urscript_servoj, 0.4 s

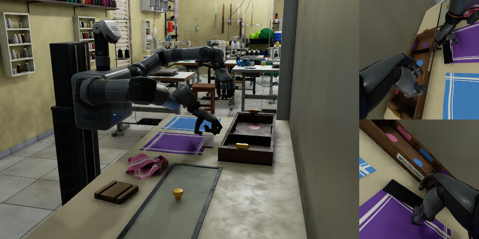R joints 90 45 -91 121 50 -74 99, 520 50 31, 0 0 -100, 99 12 0, 30, tips 17 15 108, 27 78 109, 6 44 75, -13 40 67. L joints 77 99 -62 112 120 -60 -20, 546 284 170, 0 0 -100, -63 77 0, 30, tips 17 -24 124, 26 -70 124, 6 -70 124, -15 -71 121. Torso joints 499. Base. Camera 792 -1398 501, -26 93 -26, 96 27 -1
servoj([1.5781, 0.7789, -1.5913, 2.1079, 0.8693, -1.2871, 1.7247]) # right
rq_move(175) # right
set_thumb([0.017, 0.015, 0.108]) # right
set_index([0.027, 0.078, 0.109]) # right
set_middle([0.006, 0.044, 0.075]) # right
set_ring([-0.013, 0.040, 0.067]) # right
servoj([1.3357, 1.7209, -1.0839, 1.9619, 2.0997, -1.0473, -0.3483]) # left
rq_move(176) # left
set_thumb([0.017, -0.024, 0.124]) # left
set_index([0.026, -0.070, 0.124]) # left
set_middle([0.006, -0.070, 0.124]) # left
set_ring([-0.015, -0.071, 0.121]) # left
set_torso([0.499])
set_base([0.000, 0.000, 0.0000])

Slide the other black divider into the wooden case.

servoj([1.5536, 0.7275, -1.6069, 2.0643, 0.8468, -1.3365, 1.8107]) # right
set_ring([-0.013, 0.040, 0.066]) # right
set_thumb([0.016, -0.024, 0.124]) # left
set_index([0.026, -0.070, 0.125]) # left
set_middle([0.006, -0.069, 0.124]) # left
set_base([0.000, 0.000, 0.0004])
